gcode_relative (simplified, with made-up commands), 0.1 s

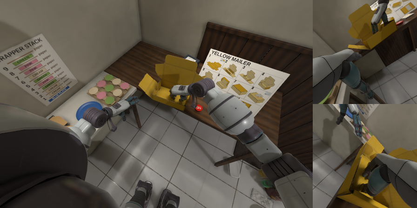R 631 55 825, 25 -1 -97, 17 98 3, 25, tips 21 35 153, 30 81 155, 6 81 154. L 431 330 798, 26 -6 -96, -94 23 -27, 119, tips 21 -4 154, 32 -158 139, 5 -170 144. Base. Camera 111 23 1521, 51 18 -84, 34 -94 0

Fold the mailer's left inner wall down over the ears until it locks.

T1 G91 G1 X0.0 Y0.0 Z0.0 A0.0 B0.0 C0.0 S29.4
T2 M100 (index) -1.0 7.0 3.7
T2 M100 (middle) -2.3 5.7 2.6
